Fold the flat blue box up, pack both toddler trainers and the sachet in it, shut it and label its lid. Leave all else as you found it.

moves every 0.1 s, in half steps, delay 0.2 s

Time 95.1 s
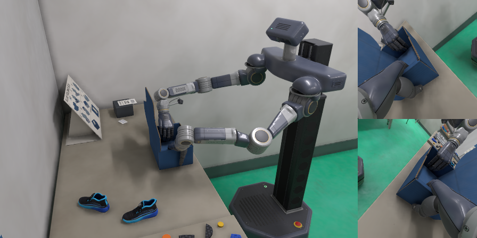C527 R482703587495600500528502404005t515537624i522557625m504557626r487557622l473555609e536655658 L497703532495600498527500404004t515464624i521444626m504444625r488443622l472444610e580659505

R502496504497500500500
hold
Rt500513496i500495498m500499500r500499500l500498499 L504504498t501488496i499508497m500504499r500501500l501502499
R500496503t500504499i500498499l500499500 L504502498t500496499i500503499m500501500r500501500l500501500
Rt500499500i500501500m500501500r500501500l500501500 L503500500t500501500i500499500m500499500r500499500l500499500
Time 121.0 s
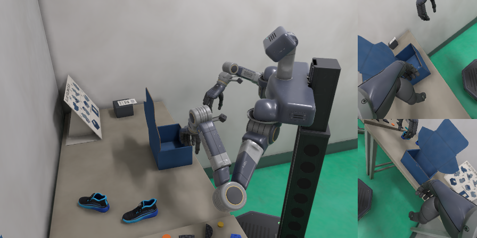C527 R548672607500600500417500444051t515514624i521579625m504580625r487580622l473582609e628652661 L513671513500600500524500403050t515486625i521421626m504421625r488420622l473418609e539669434

B495529466
B497519477
B499510488
hold
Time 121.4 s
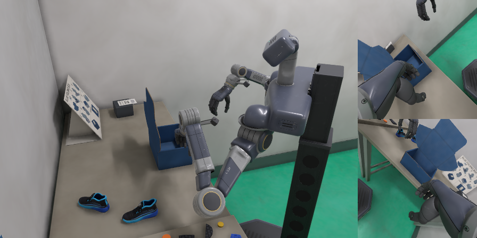C527 R553672600500600500411500453051t515514624i521579625m504580625r487580622l473582609e642652640 L508671511500600500513500401050t515486625i521421626m504421625r488420622l473418609e522669428

hold
hold
hold
hold
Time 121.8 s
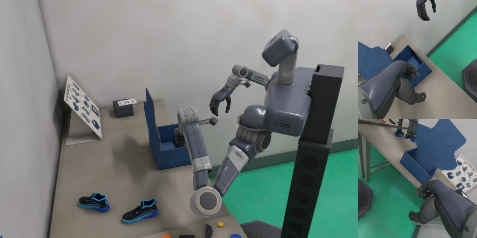C527 R555672599500600500410500455051t515514624i521579625m504580625r487580622l473582609e643652637 L507671511500600500511500401050t515486625i521421626m504421625r488420622l473418609e519669427

hold
hold
L500492500499498502500t500499500i500501500m500501500r500501500l500501500
L495458504498488509500
